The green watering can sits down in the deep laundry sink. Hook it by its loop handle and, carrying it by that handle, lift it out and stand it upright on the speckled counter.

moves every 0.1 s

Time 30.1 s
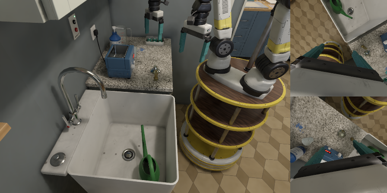C543 R515610513500600500563500422110e602530521 L556600429500600500437500577110e644533435

R502499500 L502499500
R502502494499502500500 L503499495500499500500
R503507485498505499500 L504500487500497500500
R504514473496509498500 L506500477500495500500
R505521462495513498500 L509499469500493500500
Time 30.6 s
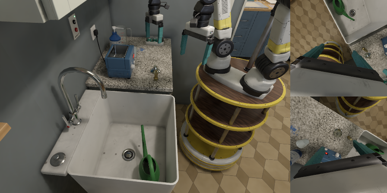C543 R515615504502600496555495416110e600531520 L557600422500600500433500574110e644533434

R506525456494515497500 L512499464500491501500
R506526452493516497500 L514499462500490501500
R505526452492517496500 L514499463500491500500
R504526451492517496500 L514499467500492500500
R503525452492516496500 L513500473500493500500
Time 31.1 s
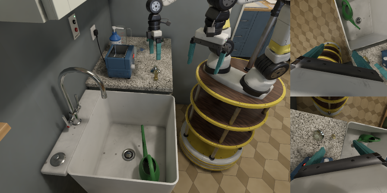C543 R517629478506598482526481405110e593533517 L563600403500600500421499562110e648533430

R502524452493516496497 L510499481500495500500
R501525452493517496500 L506499489499497500500
R500525452492517495486
R499524453491516495500 L502500500
R498524453492516495473
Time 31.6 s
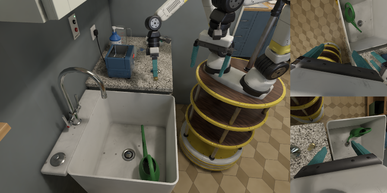C543 R516642454507594468496468405096e582537511 L565600399500600500419500559110e649533428

R498524453492516495500
R497524453492516495488
R497524454492516495500
R497524454492516496489
R497524454492516496500
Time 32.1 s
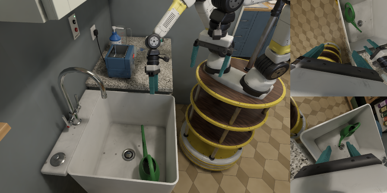C543 R514657426504588452462457418060e571545502 L565600399500600500419500559110e649533429

R497524454492516495495 L502499500
R497525454492517495500
R497525454492517495500
R497524454492516495500
R497524455491516495500
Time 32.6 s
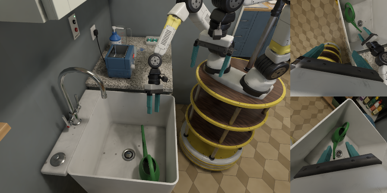C543 R512671401496580440435453441055e559556492 L565600399500600500419500559110e649533429

R498524455491516496500
R498524456492516496500
R499524455492516495500
R500524455492517495500
R499523457492516496500
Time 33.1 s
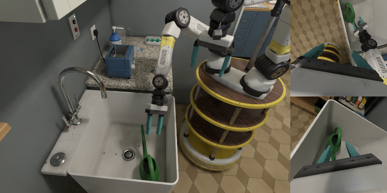C543 R512684378486573433418454467055e546575485 L565600399500600500419500559110e649533429

R499521461493515496500
R499517469494512497500
R500511477495509498500e488536494
R498505487497505499500
R500501495498502500500
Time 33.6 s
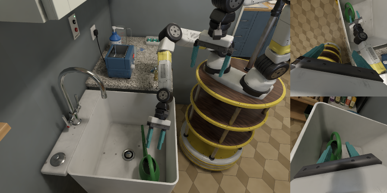C543 R511693363477567430410457488055e538595482 L565600399500600500419500559110e649532429

hold
hold
hold
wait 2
R502498500 L502499501
hold
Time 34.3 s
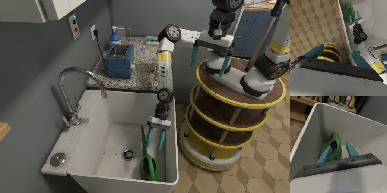C543 R511693363476567430411457489055e537597483 L565599399500600500419500559110e649532429

hold
hold
R499506493
R497514485
R495519478
R494521476500501500500
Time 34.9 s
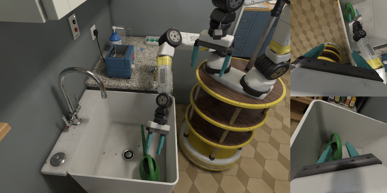C543 R510698357476567430410457489055e538601476 L565599399500600500419500559110e649532429

R493521476
R493520478
R494518482
R496514485
R498507492
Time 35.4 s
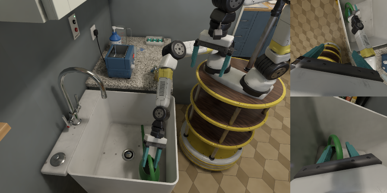C543 R506709346476567430410457490055e542611462 L565599399500600500419500559110e649532429

R500502498
hold
R501499501500500501460
R501499501500500500460
R501499501500500500460
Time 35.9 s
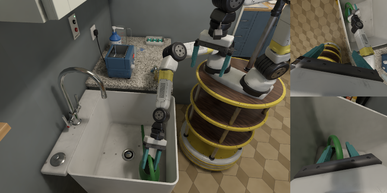C543 R506710345476567430410457490047e543611461 L565599399500600500419500559110e649532429

R501499501500500500460
R501499501500500500474
R502500501
hold
hold
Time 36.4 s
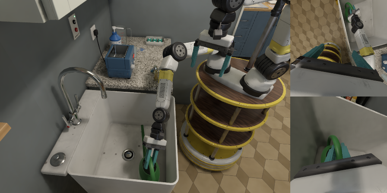C543 R505709345476567430410457490021e543611461 L565599399500600500419500559110e649532429

hold
hold
R501492502
R501483503
R499469507
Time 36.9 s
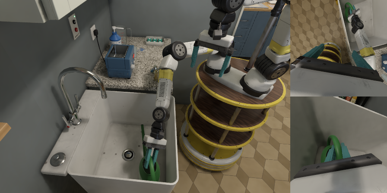C543 R505708345476567430410457490021e543609461 L565600398500600500419500559110e649532429

R498460513500500501500 L502499501
R495453522500501502500
R493451529500501503500
R492452533500501504500
R492455535499500505500
